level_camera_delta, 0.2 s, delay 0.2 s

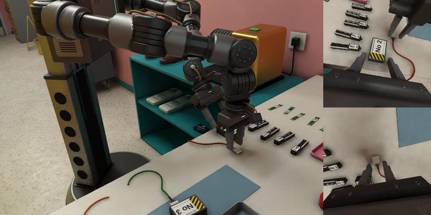R 185 513 691, 0 100 0, -82 0 -57, 31. L 167 504 815, 39 71 -58, -83 0 -56, 62. Camera 542, -4 47 88, 100 8 0

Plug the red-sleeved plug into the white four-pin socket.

R501515500500500500500 L505518493500500500500
